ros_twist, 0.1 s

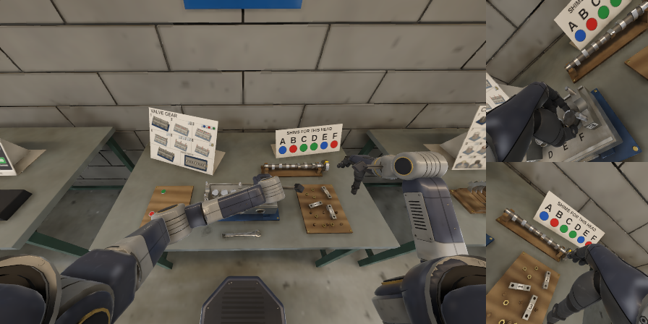R 467 -391 247, 0 0 -100, 100 0 0, 96, tips 15 -12 123, 21 106 124, 4 106 125, -13 107 122, -28 104 102. L 483 -98 116, 0 1 -100, -100 -1 0, 15, tips 15 -27 124, 15 -68 125, 7 -46 63, -10 -42 56, -22 -42 51. Base. Head 0 49. Camera 112 -2 743, 66 0 -75, 0 -100 0

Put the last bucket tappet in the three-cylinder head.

right_twist: {linear: {x: 0.000, y: 0.000, z: 0.000}, angular: {x: 0.00, y: 0.00, z: 0.00}}
right_gripper: {position: 0.096}
right_thumb: {thumb_x: 0.000, thumb_y: 0.000, thumb_z: 0.000}
right_index: {index_x: 0.000, index_y: 0.000, index_z: 0.000}
right_middle: {middle_x: 0.000, middle_y: 0.000, middle_z: 0.000}
right_ring: {ring_x: 0.000, ring_y: 0.000, ring_z: 0.000}
right_little: {little_x: 0.000, little_y: 0.000, little_z: 0.000}
left_twist: {linear: {x: 0.000, y: 0.000, z: 0.000}, angular: {x: 0.00, y: 0.00, z: 0.00}}
left_gripper: {position: 0.018}
left_thumb: {thumb_x: 0.001, thumb_y: 0.020, thumb_z: 0.002}
left_index: {index_x: 0.000, index_y: -0.014, index_z: 0.002}
left_middle: {middle_x: 0.000, middle_y: 0.000, middle_z: 0.000}
left_ring: {ring_x: 0.000, ring_y: 0.000, ring_z: 0.000}
left_little: {little_x: 0.000, little_y: 0.000, little_z: 0.000}
cmd_vel: {linear: {x: 0.000, y: 0.000}, angular: {z: 0.00}}
head: {pan: 0.00, tilt: 0.00}
